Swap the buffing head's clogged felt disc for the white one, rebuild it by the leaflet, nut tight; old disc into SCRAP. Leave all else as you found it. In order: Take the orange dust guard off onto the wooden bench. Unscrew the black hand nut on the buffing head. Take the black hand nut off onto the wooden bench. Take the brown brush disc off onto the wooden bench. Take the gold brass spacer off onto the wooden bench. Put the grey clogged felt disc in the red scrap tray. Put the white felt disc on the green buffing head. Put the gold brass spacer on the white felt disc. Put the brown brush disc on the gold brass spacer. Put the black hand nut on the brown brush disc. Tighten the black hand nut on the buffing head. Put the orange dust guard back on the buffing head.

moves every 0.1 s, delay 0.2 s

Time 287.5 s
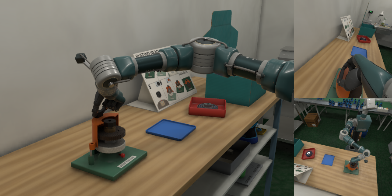C517 R461592509459588525550499586015t514526624i515567625m507545563r490543555l478542551e544544506

R501505499
R501507499
R501507498
R500507497t500519495
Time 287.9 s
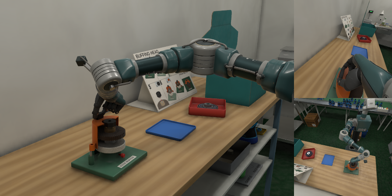C517 R461595510458587526551499586014t515527623i515568625m507545563r490543555l478542551e544545506

R500508496
R500509496
R500498498500500500500
R500497498t499516495
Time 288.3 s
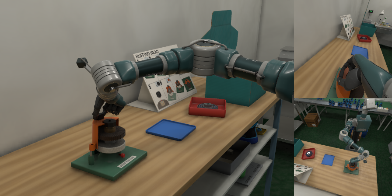C517 R461596510458587526551499586014t516529623i514570625m507545563r490543555l478542551e544546506

hold
hold
hold
Ri504475492
